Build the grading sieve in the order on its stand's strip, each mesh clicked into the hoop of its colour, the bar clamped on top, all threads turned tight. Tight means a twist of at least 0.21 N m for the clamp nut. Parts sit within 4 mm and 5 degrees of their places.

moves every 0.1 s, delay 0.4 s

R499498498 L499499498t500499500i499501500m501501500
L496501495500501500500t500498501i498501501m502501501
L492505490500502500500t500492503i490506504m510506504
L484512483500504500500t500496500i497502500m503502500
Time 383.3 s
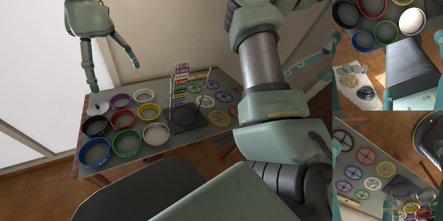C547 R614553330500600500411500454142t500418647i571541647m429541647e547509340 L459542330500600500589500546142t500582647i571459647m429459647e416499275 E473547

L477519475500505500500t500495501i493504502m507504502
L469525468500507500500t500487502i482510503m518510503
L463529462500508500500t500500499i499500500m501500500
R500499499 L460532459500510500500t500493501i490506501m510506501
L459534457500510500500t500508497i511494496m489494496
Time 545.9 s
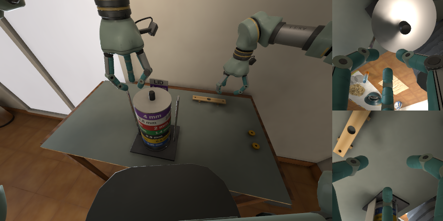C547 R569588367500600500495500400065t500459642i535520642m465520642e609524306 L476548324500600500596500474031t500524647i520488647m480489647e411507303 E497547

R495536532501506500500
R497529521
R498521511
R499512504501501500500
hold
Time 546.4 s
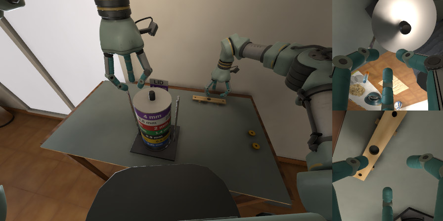C547 R567605385500600499484500401065t500459642i535520642m465520642e593537319 L476548324500600500596500474031t500524647i520488647m480489647e411507303 E497547

hold
hold
R499505498
R499511497
R498519497
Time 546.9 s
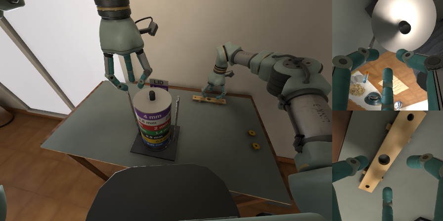C547 R566615391500600500480500402065t500459642i535520642m465520642e586545323 L476548324500600500596500474031t500524647i520488647m480489647e411507303 E497547

R498522497
R499522497
R499516498
R499510498
R499503498
hold
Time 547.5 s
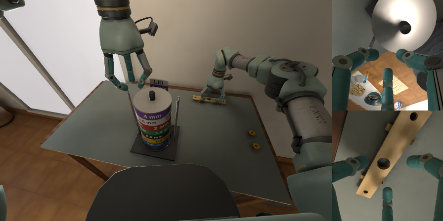C547 R566620391500600500480500402065t500459642i535520642m465520642e586548324 L476548324500600500596500474031t500524647i520488647m480489647e411507303 E497547

hold
hold
hold
hold
R500498498
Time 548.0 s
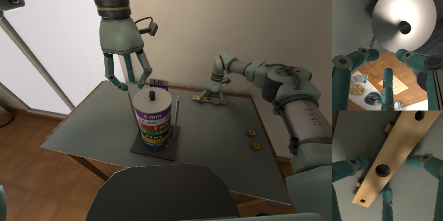C547 R566625391500600500480500402065t500459642i535520642m465520642e585551324 L476548324500600500596500474031t500524647i520488647m480489647e411507303 E497547

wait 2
R500499498t500505496i495498494m504498494 L496494498
R500500498t500506493 L491489496
R500501498i496498494m504498494 L480486494
R499501497t500502497i496498495m504498495 L469487491
R499501498i496497496m504498496 L456490488
R499501498t500501499i496497498m504498498 L446493485
R499501498t500502498i496498499m504498499 L440494483
Rt500503498i496497500m505497500 L438494483
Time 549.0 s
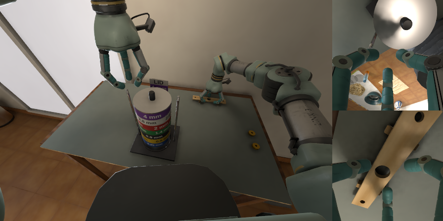C547 R566626391500600500480500402054t500465636i530518636m469517636e585551324 L473546323500600500596500474031t500524647i520488647m480489647e409505301 E497547

R499501498t500500501i496497500 L437494482
R500501498t500498503i498499500m504497500 L437495483
Rt500499502i501500500m505497500 L438495483
Rm505497500 L440495484
Rm505496500 L447495485
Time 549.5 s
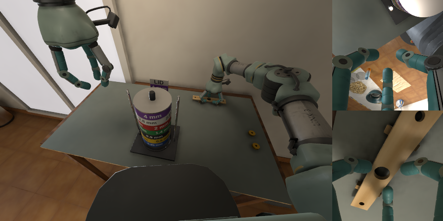C547 R566626391500600500480500402045t500466634i524515633m475515633e586552324 L452543318500600500596500474031t500524647i520488647m480489647e392505288 E497547

Rm505496499 L455496487
Rt500502499i499499500m501498499 L466496490
Rt500507496i496497498m503497497 L477497493
Rt500509495i493496497m505495496 L487497496
R500498498i493496496m506494495
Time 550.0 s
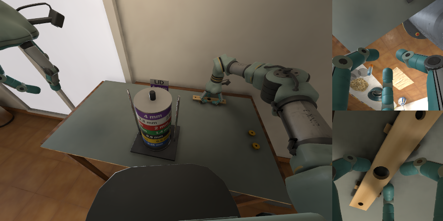C547 R566627391500600500480500402043t500464637i524514633m480513633e586552324 L428541312501600500596499474031t500524647i520488647m480489647e376508270 E497547

R500491498
R500481498i498496498
R497468496m504493497
R493459491
R484453484
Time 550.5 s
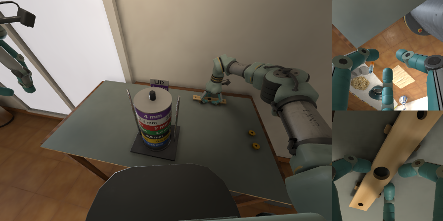C547 R566627391500600500480500402038t500466635i520513631m483513633e586552324 L416540309500600500596500474031t500524647i520488647m480489647e371509262 E497547

R477452478
R470451472
R466451469
R463450467
R463450466
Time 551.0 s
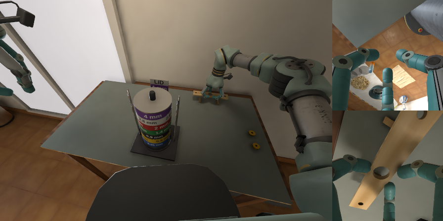C547 R564615389500600501480501402036t500465634i519513631m484513632e588544323 L416540309500600500596500474031t500524647i520488647m480489647e371509262 E497547

R463450466
R463451466
R463451466
R463451466
R463450466
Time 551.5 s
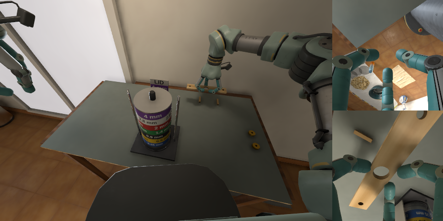C547 R550594377500600501480501402036t500465634i519513631m484513632e591530319 L416540309500600500596500474031t500524647i520488647m480489647e371509262 E497547

R463451466
R462452465
R461455464
R458460462e472471493
R456465460
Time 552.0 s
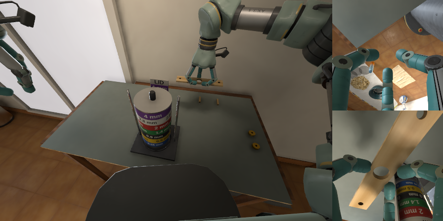C547 R534574363500600501480501402036t500465634i519513631m484513632e587516316 L416540309500600500596500474031t500524647i520488647m480489647e371509262 E497547

R454472458
R452479456
R451487456
R452493457
R458499461
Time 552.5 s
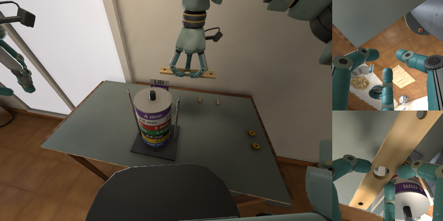C547 R518557349500600501480501402036t500465634i519513631m484513632e577504313 L416540309500600500596500474031t500524647i520488647m480489647e371509262 E497547

R466503468
R477508477
R486510486
R494508493
hold
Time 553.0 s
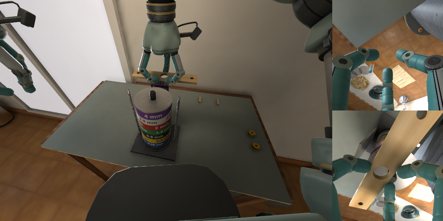C547 R496551330501600501480501402036t500465634i519513631m484513632e564498312 L416540309500600500596500474031t500524647i520488647m480489647e372509262 E497547

R501500498
hold
hold
hold
hold
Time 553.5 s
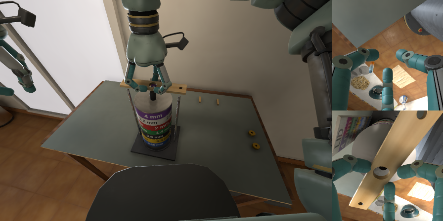C547 R489554324501600500480500402036t500465634i519513631m484513632e559500313 L416540309500600500596500474031t500524647i520488647m480489647e372509262 E497547

hold
R503499500 L503499499
L504499499
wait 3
R499504497499500500500
R498508496498500501500
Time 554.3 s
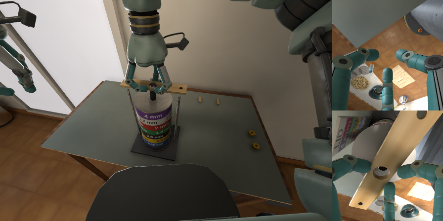C547 R490554324500600500480500402036t500465634i519513631m484513632e559500313 L416541309500600500597500474031t500524647i520488647m480489647e372509263 E497547

R498512496497500501500
R500512498497500501500
R501512499497500501500
R502511499497500501500
R501511499497500501500
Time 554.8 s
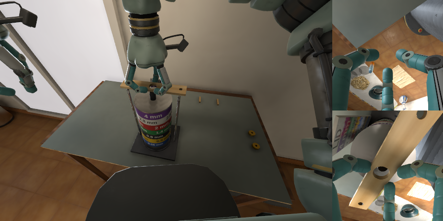C547 R489556324500600499480499402036t500465634i519513631m484513632e559501314 L416541309500600500596500474031t500524647i520488647m480489647e372509263 E497547

R501511499497500501500
R501511499498500501500
R501510499
R501506499
hold
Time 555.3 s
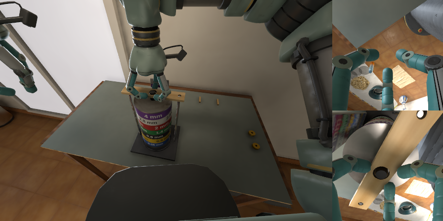C547 R489561323499600495480495402036t500465634i519513631m484513632e559505317 L416541309500600500596500474031t500524647i520488647m480489647e372509263 E497547

hold
Ri498497499m503495497
R501498498t500506501i502499502m499498501
Rt500500506i509503508m489503507
R501497498t500495508i515506511m482507510
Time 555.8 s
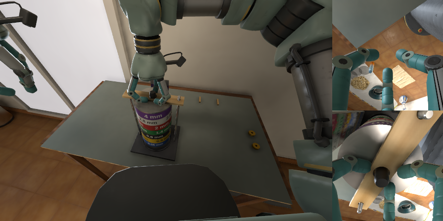C547 R489565323498600493480493402036t500466634i519513631m484513632e560508318 L416541309500600500596500474031t500524647i520488647m480489647e372509263 E497547

R501497498t500493506i515507509m481507509
R501498498t500492505
R501499499t500491503m495502501
R502498500t500496500m499500500
R502494500t500498497i500499500
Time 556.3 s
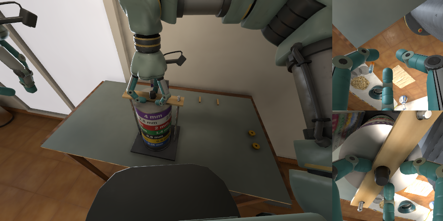C547 R489564324498600493480493402047t500466638i527516638m476516638e560507318 L416541309500600500596500474031t500524647i520488647m480489647e372509263 E497547

R502488500i499499500
R501479499t500499501
R501474498t500498504
R501476497 L501498497
R501481498
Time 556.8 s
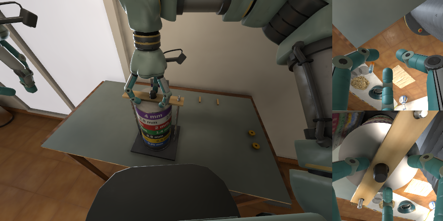C547 R489563324498600493480493402065t500461640i536521643m464521643e560507318 L416541309500600500596500474031t500524647i520488647m480489647e372509263 E497547

R501489499t500500501
hold
hold
hold
hold
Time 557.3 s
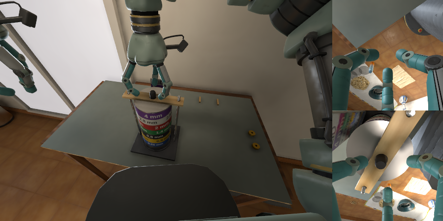C547 R489554323498600493480493402066t500459642i535520643m464521643e559502315 L416540309500600500596500474031t500524647i520488647m480489647e372509263 E497547

hold
Rt500494503i505503503m495503503
Rt500481506i516510505m484509505
Rt500469505i528516505m473516505
Rt500468501i529517501m471517501
Rt500480499i520512498
Rt500490498
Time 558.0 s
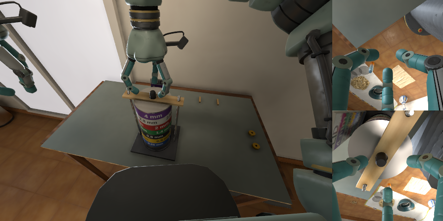C547 R489553323498600493480493402069t500458643i536521644m463521643e559501314 L416540309500600500596500474031t500524647i520488647m480489647e372509263 E497547

Ri503502499
Rt500498499
hold
R502497498t500505500i497498500m503498500
R505493498501500500500t500513500i490494500m510494500
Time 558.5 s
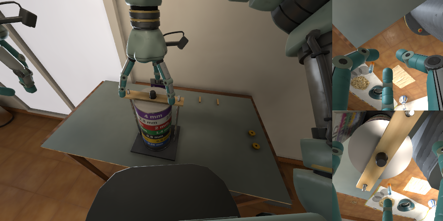C547 R489553323498600493480493402142t500420647i570541647m430540647e559501314 L416540309500600500596500474031t500524647i520488647m480489647e372509263 E497547

R511489498502500500500t500512500i490494500
R523488497503500499500t500509499i491495499m508495499
R535490496503500499500t500506499i491495499m508495499
R549494495503501499500t500505500i490494500m509495500
R559499494503501499500t500505500i490494500m510494500
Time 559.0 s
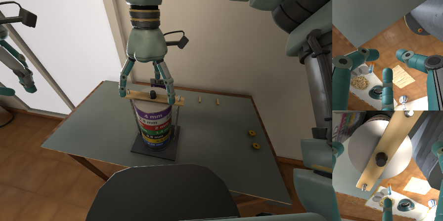C547 R489552323498600493480493402136t500425647i566538647m434538648e559501314 L416541309500600500596500474031t500524647i520488647m480489647e372509263 E497547

R566505494503501499500t500506500i489494500m510494500
R567510494503500499500t500507500i490494500m510494500
R566516494t500508500i490494500m510494500
R565521494501501499500t500509500i490494500m510494500
R563528494t500509500i490494500m510494500
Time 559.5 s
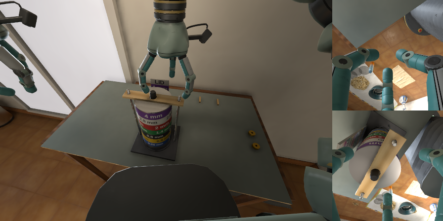C547 R501549323499600497480497402108t500436646i552530647m447531647e573498310 L417540309500600500596500474031t500524647i520488647m480489647e372509263 E497547

R560533494t500508500i490494500m511494500
R558537495t500512500i491495500m510494500
R556539495t500512500i496497500m505497500
R555541495t500512500i496498500m504498500
R554541495500501500500t500501500m502499499
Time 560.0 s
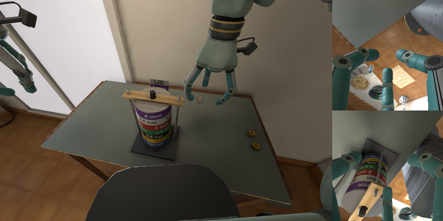C547 R529556321500600500479500402076t500448646i537521647m462522647e599505303 L416540309500600500596500474031t500524647i520488647m480489647e371509263 E497547

R554541495t500504499i490494497m510494497
R554541495t500503500i499500500m501500500
R554541495
R554541495t500503500
R554541495500501499500t500505499i494496498m507496498
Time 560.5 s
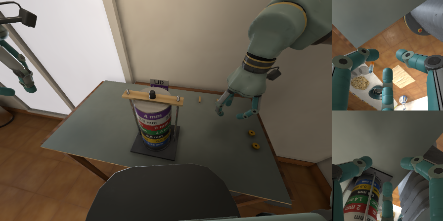C547 R555574319500600500478500402049t500465646i527515647m473515647e620519293 L416540309500600500596500474031t500524647i520488647m480489647e371509263 E497547

R554541495t500502500i501500500m499500500
R554541495
R552540495t500499501
R546538495
R538534496
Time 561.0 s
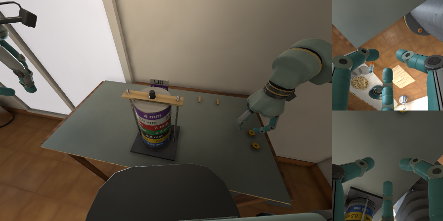C547 R578592318500600500477500403042t500469646i524514646m476514646e635535277 L416540309500600500596500474031t500524647i520488647m480489647e371509263 E497547

R525527497
R515521498
R506512499
hold
hold
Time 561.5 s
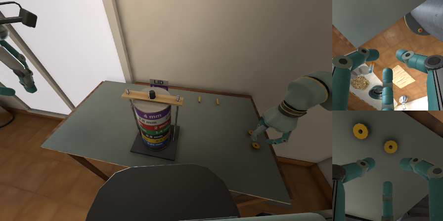C547 R598609317500600500476500403044t500470647i526515646m474515646e642547262 L416540309500600500596500474031t500524647i520488647m480489647e371509263 E497547

hold
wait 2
R498498499
hold
R498498499
hold
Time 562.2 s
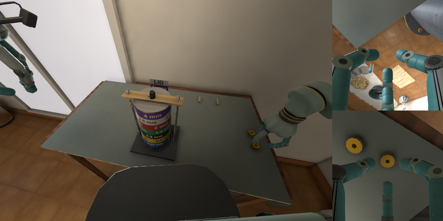C547 R602615317500600500476500403044t500470647i526515646m474515646e643549260 L416540309500600500596500474031t500524647i520488647m480489647e371509263 E497547

hold
R499505499
R498513499
R498522498500501500500
R498526498
R499524498
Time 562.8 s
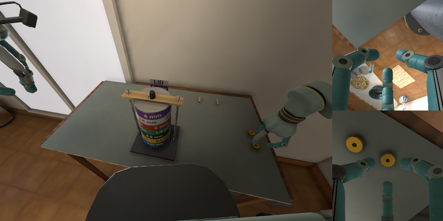C547 R602615317500600500476500403044t500470647i526515646m474515646e643549260 L416540309500600500596500474031t500524647i520488647m480489647e371509263 E497547

R500519499
R500511499
hold
hold
hold
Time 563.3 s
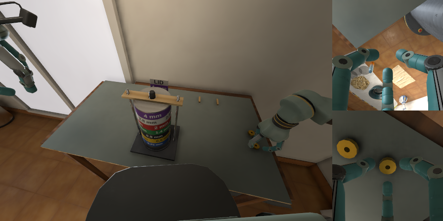C547 R601623316500600500476500403044t500470647i526515646m474515646e643550261 L416540309500600500596500474031t500524647i520488647m480489647e371509263 E497547

Rt500504500i497498500m503498500
R499499499500499500500t500512500i490494500m510494500
Rt500512500
Rt500512500i490494500m511494500
Rt500502499i498499499m502499499
Rt500506496i491494495m509495495
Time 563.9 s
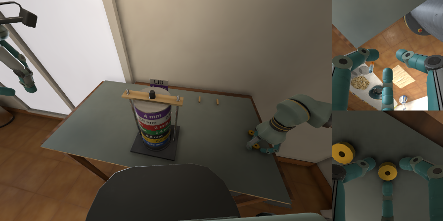C547 R602626316500600500476500403044t500470647i526515646m474515646e643551262 L416540309500600500596500474031t500524647i520488647m480489647e371509263 E497547

R500499499t500512493i483490490m516491490
Rt500512494i485491491m514492492
Rt500511495i486492492
R500497499
R500490499
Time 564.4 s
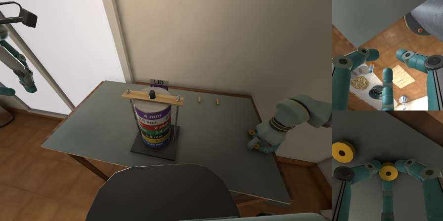C547 R601626316500600500476500403025t500480647i518510647m482510647e643551262 L416540309500600500596500474031t500524647i520488647m480489647e371509263 E497547

R499481499
R497469499e500491499 Le501500502
R493460500
R484456501t500512494i484491491m515491491
R474455502t500514493i482490490m517490490
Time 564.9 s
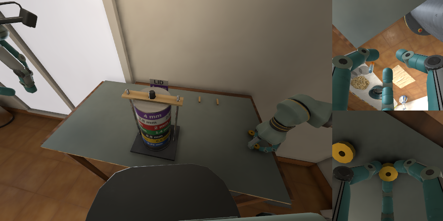C547 R601626316500600500476500403023t500481646i517510646m483510646e643551262 L416540309500600500596500474031t500524647i520488647m480489647e371509263 E497547

R463456503t500515492i480489488m519489488
R455456504
R449456505
R447455505t500515493m519490489e477465542
R447455505
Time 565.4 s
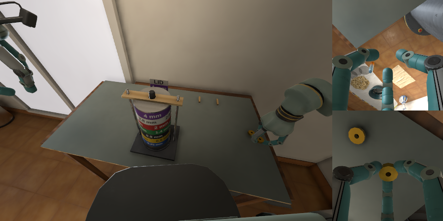C547 R598613317500600500476500403023t500481646i517510646m483509646e642546263 L416540309500600500596500474031t500524647i520488647m480489647e371509263 E497547

R447455504
R447456504
R447456505
R447456505
R447456505
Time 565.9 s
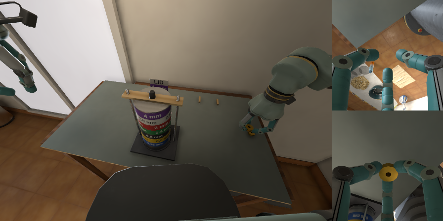C547 R577592319501600500476500403023t500481646i517510646m483509646e634533279 L416540309500600500596500474031t500524647i520488647m480489647e371509263 E497547

R447455505
R448455505e454465524
R448456505e452465521
R447457504
R445459504
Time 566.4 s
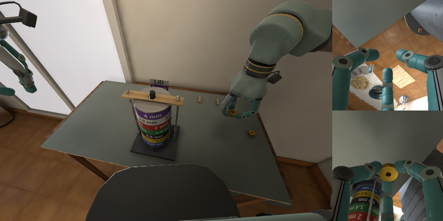C547 R554574321501600500476500403023t500481646i517510646m483509646e619519295 L416540309500600500596500474031t500524647i520488647m480489647e371509263 E497547

R443463505
R440468506
R438474506
R436480506
R435486506
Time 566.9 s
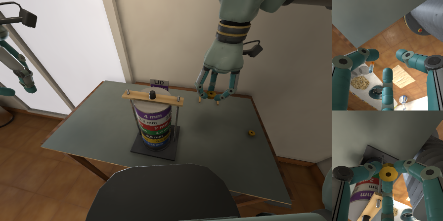C547 R532556324501600500476500403023t500481646i517510646m483509646e598504303 L416541309500600500596500474031t500524647i520488647m480489647e371509263 E497547

R434491506
R434495506
R435498506
R438500506
R446502505
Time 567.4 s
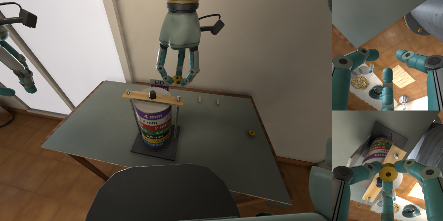C547 R508546327501600500476500403023t500481646i517510646m483509646e572496309 L416541309500600500596500474031t500524647i520488647m480489647e372510263 E497547

R456505504
R470508502
R482510501
R493507500
hold
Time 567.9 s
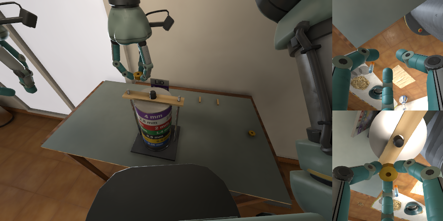C547 R480545329501600499476500403023t500481646i517510646m483509646e545496310 L416541309500600500596500474031t500524647i520488647m480489647e372509263 E497547

hold
Rt500510496i485493493m513493493
hold
hold
R501499499
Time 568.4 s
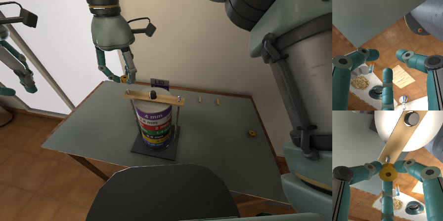C547 R469549331501600500476500403023t500481646i517510646m483509646e536499310 L417541309500600500596500474031t500524647i520488647m480489647e372509263 E497547

R501500499
R501504499
R501509499
R501513499
R501514498
